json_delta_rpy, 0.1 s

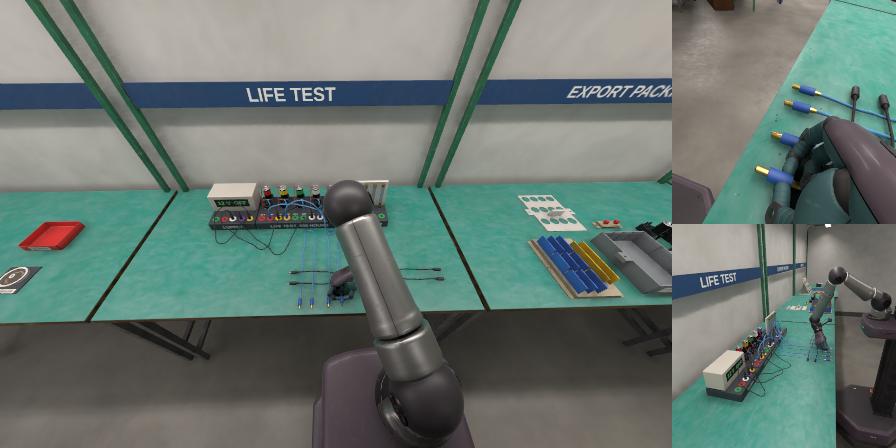R 362 121 -5, -45 0 -89, -1 100 0, 0, tips 20 36 105, 19 57 106, 6 43 66, -10 40 59, -21 40 53. Base. Camera 21 152 785, 67 -2 -74, -3 -100 0

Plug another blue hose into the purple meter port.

{"arm": {"position": {"x": 0.0, "y": 0.3, "z": 10.1}, "middle": {"middle_x": 0.0, "middle_y": 0.0, "middle_z": -1.4}, "little": {"little_x": -0.2, "little_y": 0.4, "little_z": -1.2}}}
